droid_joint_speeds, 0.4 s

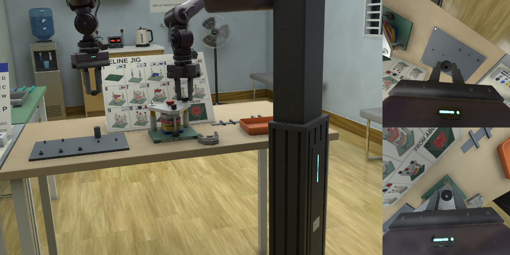R joints 77 25 -112 103 -65 -18 60, 367 -74 127, 0 0 -100, -96 -28 0, 34. L joints 82 46 -101 92 -73 -6 122, 488 235 196, 0 0 -100, 24 97 0, 25. Torso joints 897. Base. Camera -602 1089 413, 61 -75 -26, -78 -62 -5

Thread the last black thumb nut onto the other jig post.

[0.26, -0.14, -0.33, 0.03, 0.24, 0.16, -2.05, 0.69, -0.01, 0.00, 0.00, -0.01, 0.01, 0.00, 0.00, 0.84, 0.003, 0.000, 0.000, 0.000]
